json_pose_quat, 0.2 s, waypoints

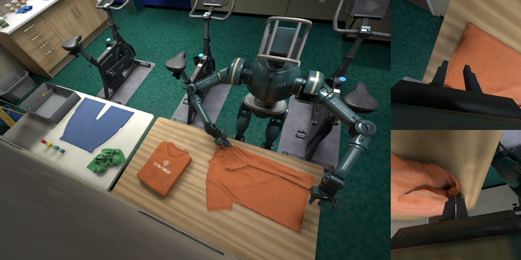R 362 -146 853, 0 66 -75, -100 0 0, 5. L 577 414 949, 30 0 -95, 18 -98 5, 35. Base. Camera 953 26 2079, -43 -32 -85, -41 90 -13
{"right": {"position": [0.362, -0.146, 0.853], "rotation": [0.251, -0.660, 0.661, 0.252], "gripper": 0.005}, "left": {"position": [0.577, 0.414, 0.949], "rotation": [0.012, 0.984, 0.094, 0.153], "gripper": 0.035}, "base": [0.000, 0.000, 0.000]}

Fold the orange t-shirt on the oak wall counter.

{"right": {"position": [0.362, -0.146, 0.848], "rotation": [0.251, -0.661, 0.661, 0.252], "gripper": 0.004}}
